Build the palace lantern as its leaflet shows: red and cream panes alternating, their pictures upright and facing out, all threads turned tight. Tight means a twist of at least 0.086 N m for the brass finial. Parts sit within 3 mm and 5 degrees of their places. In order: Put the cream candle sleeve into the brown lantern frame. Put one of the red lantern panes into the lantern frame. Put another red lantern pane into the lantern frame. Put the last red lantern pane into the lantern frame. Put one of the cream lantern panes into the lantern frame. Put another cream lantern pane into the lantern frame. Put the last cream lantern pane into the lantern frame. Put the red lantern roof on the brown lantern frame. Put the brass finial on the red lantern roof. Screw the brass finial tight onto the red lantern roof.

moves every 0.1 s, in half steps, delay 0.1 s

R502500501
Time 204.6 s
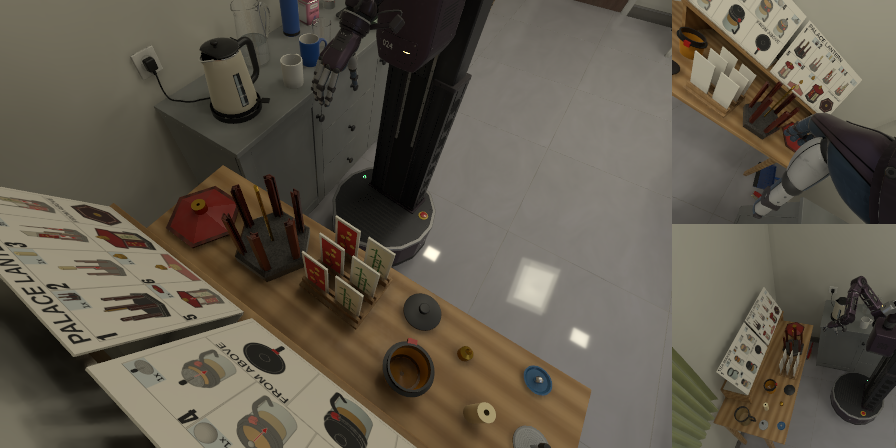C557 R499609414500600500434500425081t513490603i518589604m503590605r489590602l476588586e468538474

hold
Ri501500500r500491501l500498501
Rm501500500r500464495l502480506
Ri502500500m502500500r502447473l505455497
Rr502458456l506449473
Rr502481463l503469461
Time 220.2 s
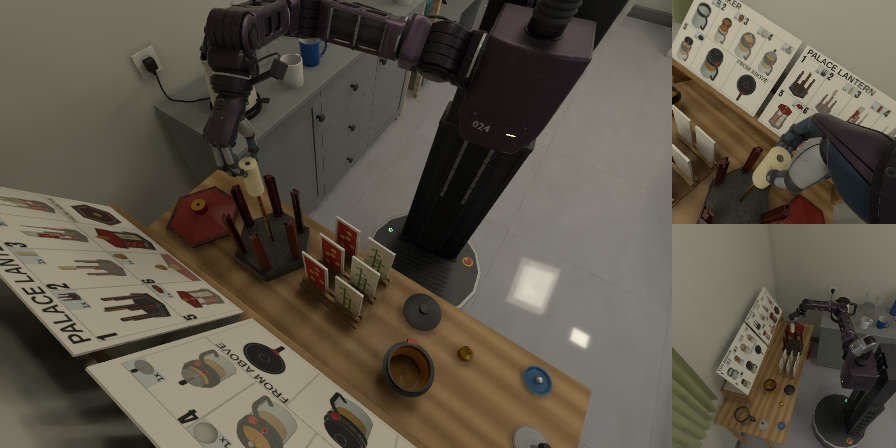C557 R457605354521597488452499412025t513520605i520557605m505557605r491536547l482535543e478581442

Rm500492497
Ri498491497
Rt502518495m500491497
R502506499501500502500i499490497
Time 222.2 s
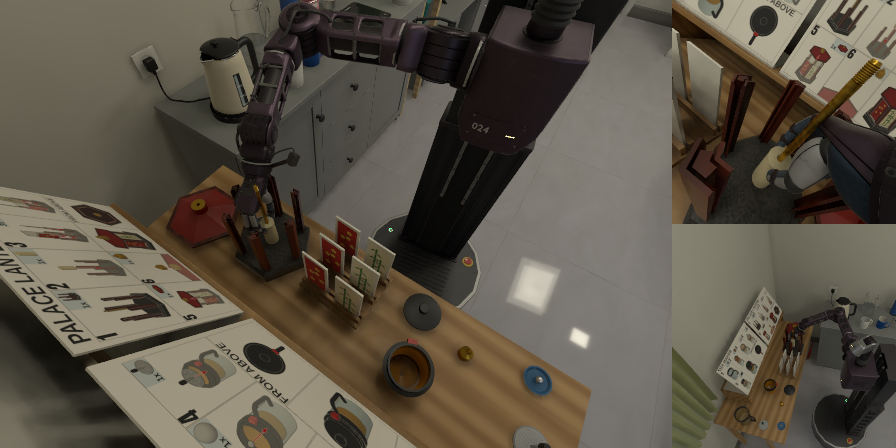C557 R457653354520597489452499412025t513520604i520557605m505557605r491536547l482535543e477590441

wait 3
Rt501511497i499494498m500495498
Rt500501500i500499500m500499500
Rt500498500i500502500m500502500
R502500501502500501500t500496500i500504500m500504500
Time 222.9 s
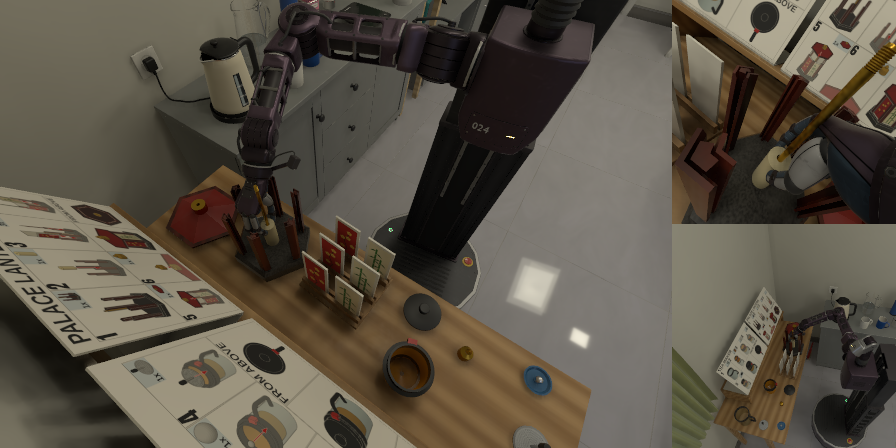C557 R457654354520597489452499412028t513518604i520558605m505558606r491536547l482535543e477590440

Rt500492500i500509500m500510500r500500501l500500501
Rt500493500i500509500r500499504l501498502
Rt500496500i500504500m500505500r500499503l500498504
Rr500499505l500499503
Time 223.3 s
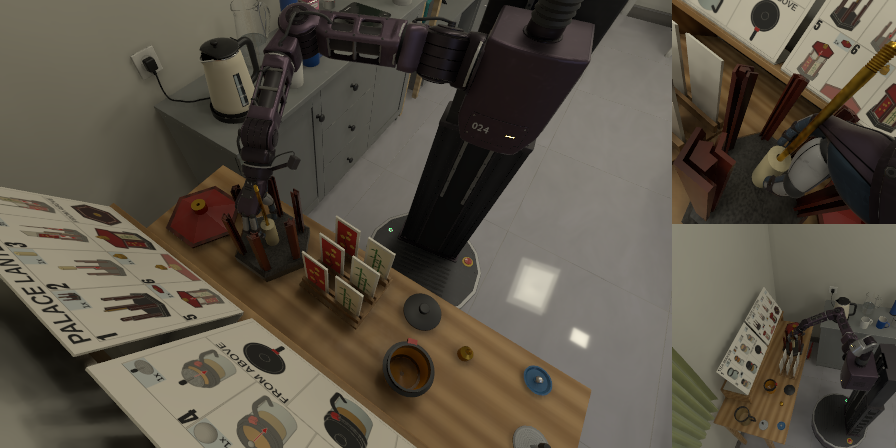C557 R457655354520597489452500412044t513511604i520567605m505567606r491535550l482533545e477590440

Rt500501500r500499504
R502498499r500499504l501500501
R502488499r500500502l501500501
R502468499l500500501
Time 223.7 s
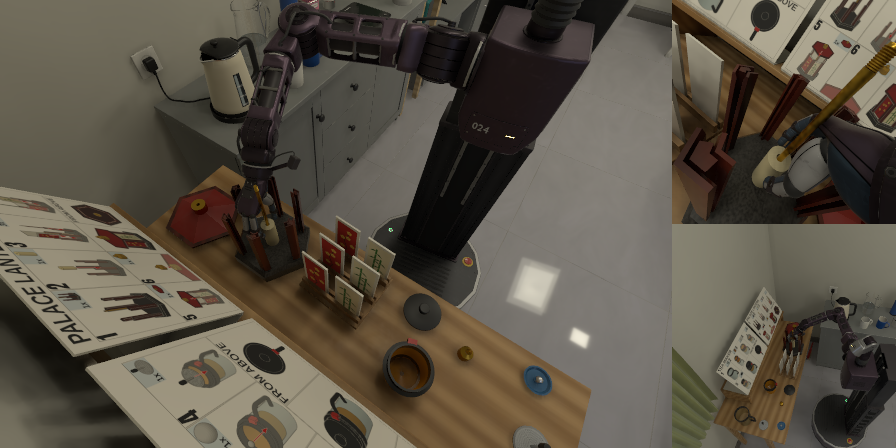C557 R457654354519598489452500412043t513512604i520567605m505567606r492534555l482533547e477590440

R504440501r500500501l500500501
R504414501l500500501
R502394499l500500501
R502386499l500500501
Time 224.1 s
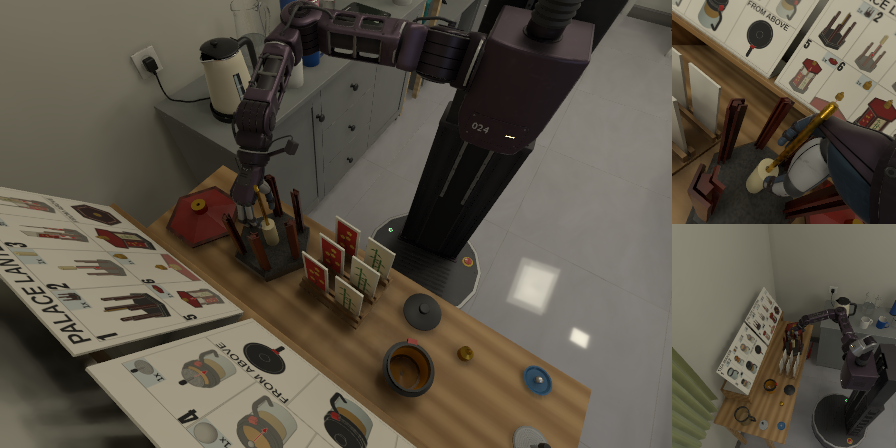C557 R457639354519597489452500412042t513512604i520566605m505567606r492534556l482533549e478589444

R502386499l501500501
R502384499
R514408488499502502500
R536450469500506508500
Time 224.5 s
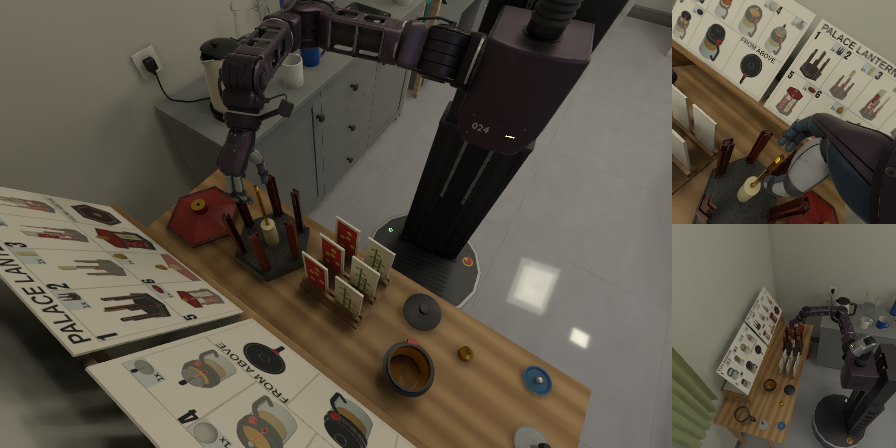C557 R458617354519598489451499413042t513512604i520566605m505567606r492534556l482533549e478586443

R557496448500510515500
R571524431501512519500
R579540425501512519500
R581546424499512518500
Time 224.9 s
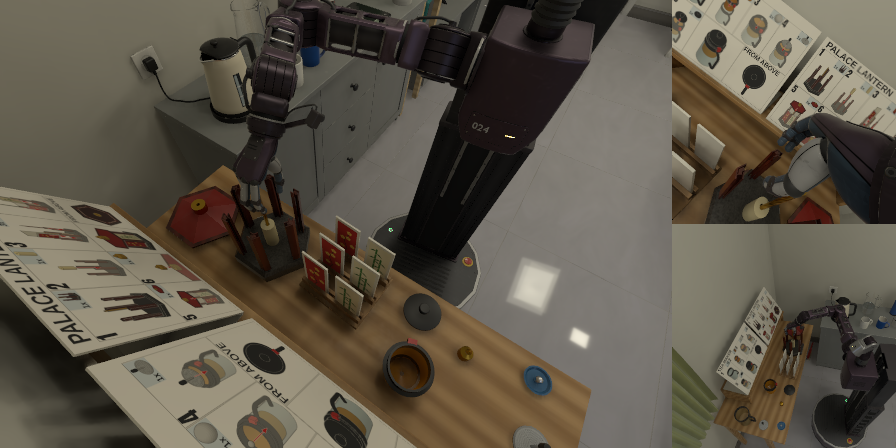C557 R470620342507599488445494417042t513512604i520566605m505567606r492534556l482533549e476582434

R578546427499512518500
R569542437499510516500
R558540446500508515500
R544540459499508510500
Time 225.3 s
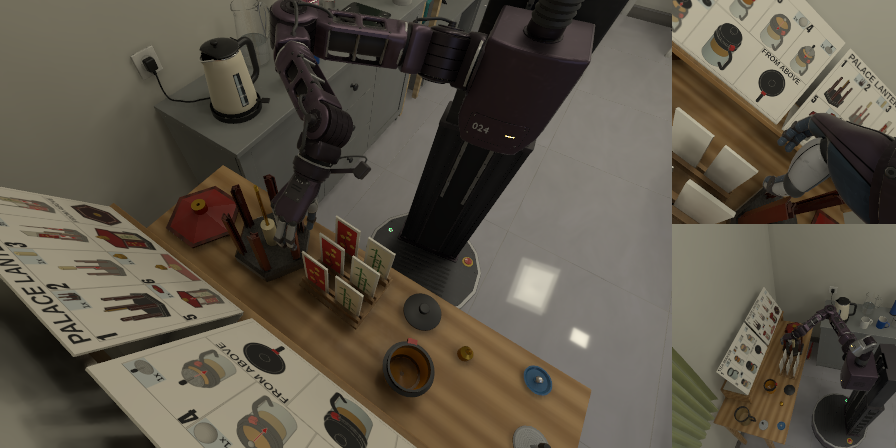C557 R483628329494599488441487421042t513512604i520566605m505567606r492534556l482533549e475579416

R529532473500506506500
R516518488499502504500
R507506498499500502500
hold
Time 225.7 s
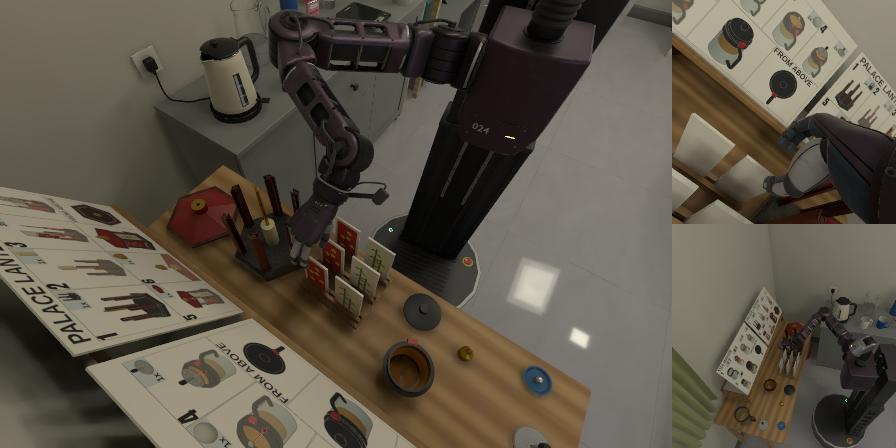C557 R486633325491599488439485422042t513512604i520566605m505567606r492534556l482533549e476580410

hold
hold
R502512501t500506500i500494500m501494500
R502526501t500512500i500488500m501487500
R502536501t500512500i500489500
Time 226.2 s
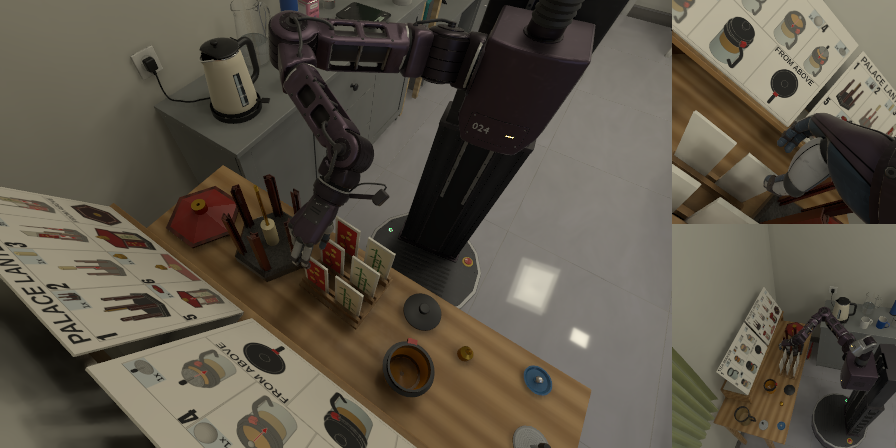C557 R486636326491599488439485422031t513517605i520561605m506561606r492534556l482533549e476581409

R502536501t500504499i500498500m500498499r500500499
R502534501t500502500i500497500m500497499r500500499
R504528501t500502499m500497499
R504516501t500508499i499495499m499493499r500500498l500500499
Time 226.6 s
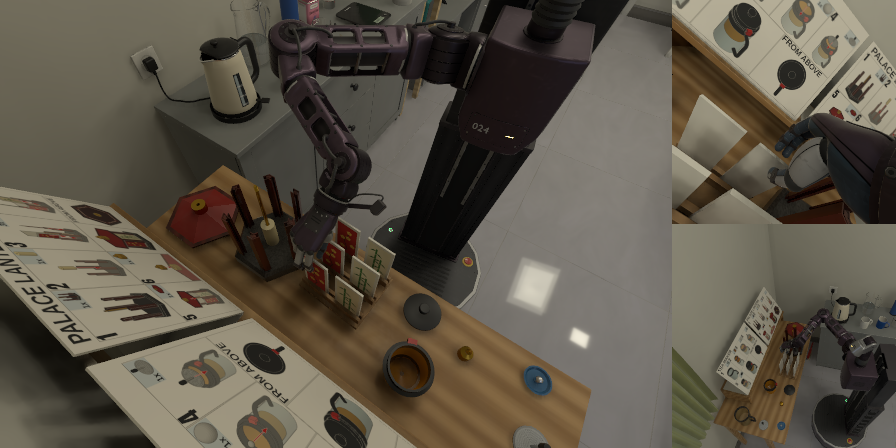C557 R486642326491599488439485422019t513524604i520555605m506555605r492534555l482533549e476584408

Rt500501500i500499500m499500500r500500501l500500501
Rt500504499i499497499m500499499r500500499l500500499
Rt500497501i500501501m500502501r500500501l500500501
hold
Rt500501501i501497500m500497501
Rt500504500i500494499m500495500
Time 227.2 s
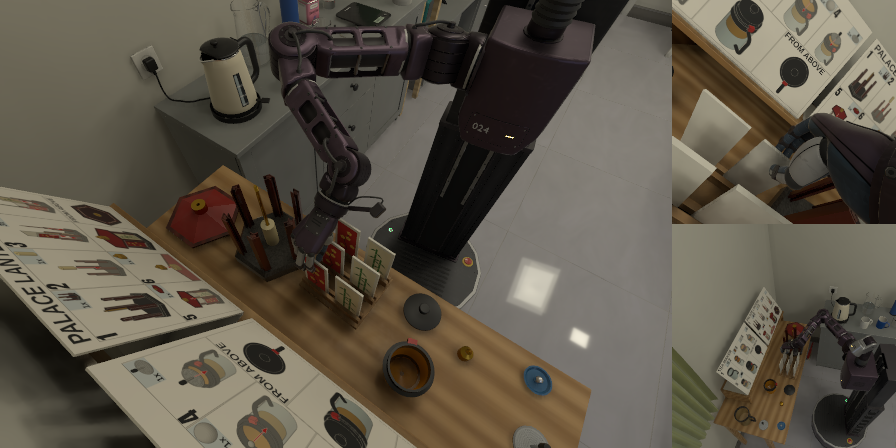C557 R486643326491599488439485422016t513525604i520553606m505554605r492534555l482533550e476585408

Rt500505500i500494500m500495500
Rt500505500i500496500m500495500
Ri500496500m500495500
Rt500504500i500495500m500495500
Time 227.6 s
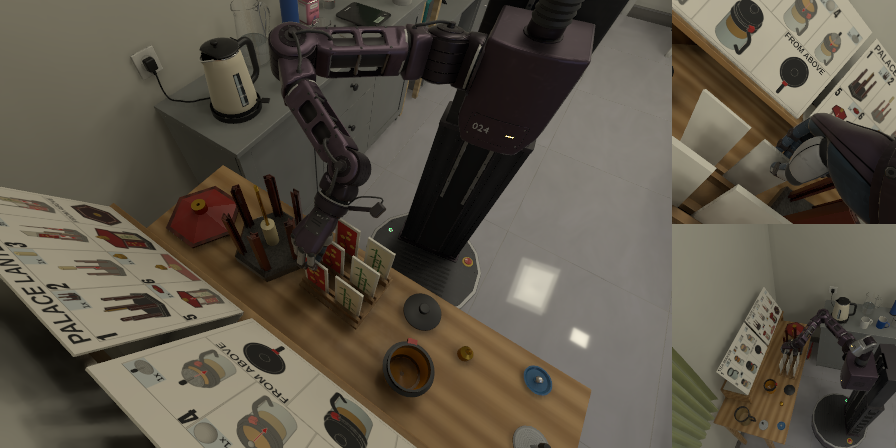C557 R486643326491599488439485422004t513531604i520547605m505547605r492534555l482533550e476585408

Rt500502499i500499499m500499499
Rt500508497i499497498m500498498r500500499l500500499
Rt501513495i498496498m500496497r500500497l501500498
Rt501514495i498494498m500494497
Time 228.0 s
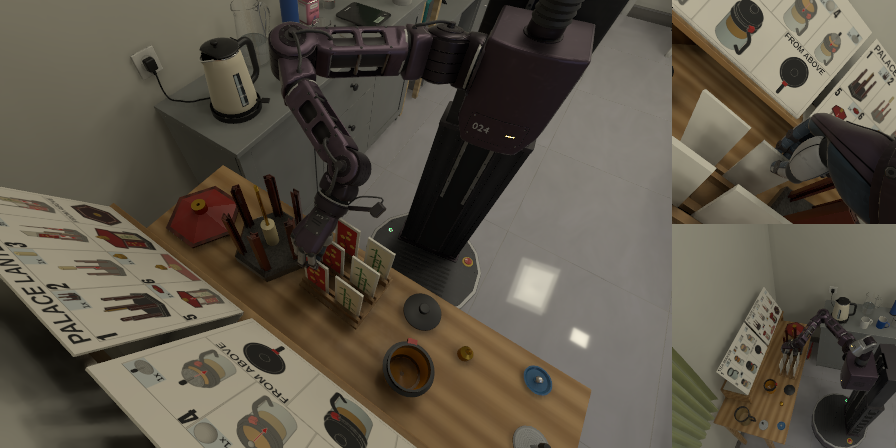C557 R486643326491599488439485422001t513532604i520545605m505546605r492534555l482533549e476585408

R502488501l501500498
R502468501i499493497m499493497r500500498l500500498
R502438501r500500498l500500498
R504410501r500500498l500500498e505456512
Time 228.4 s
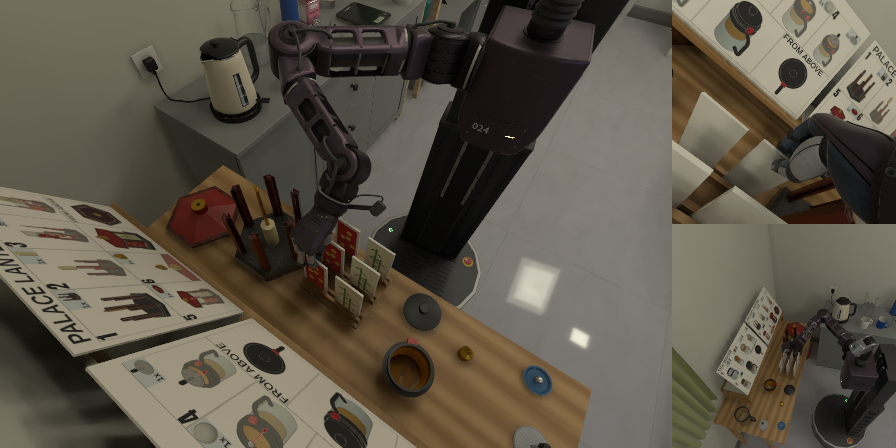C557 R486639326491599488439485422000t513533604i520545605m505545605r492534552l482533547e476583409

R502392501
R502382499t502513495r500500498l500501498
R502382501
R502382501e516438509
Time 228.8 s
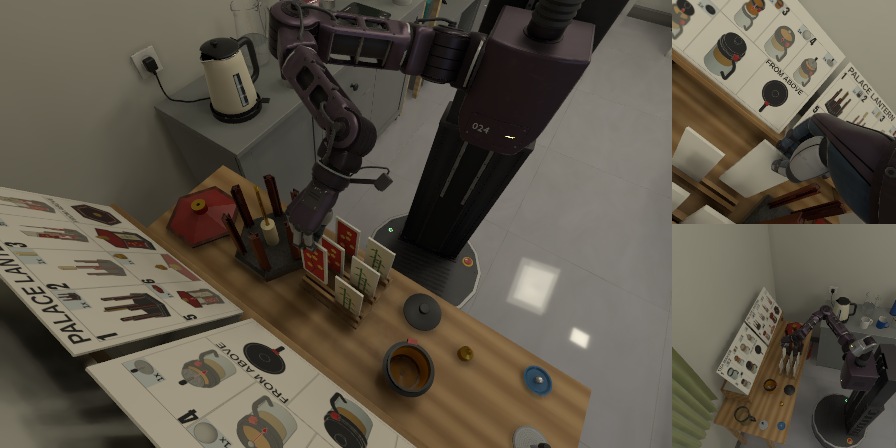C557 R486618326491599488439485422000t513533604i520545605m505545605r492533550l482534545e477573412

R493382504r500501498l500501499e520426516
R478386510e518440524
R452406521500498500500e507474533
R426436530500496500500e498504543
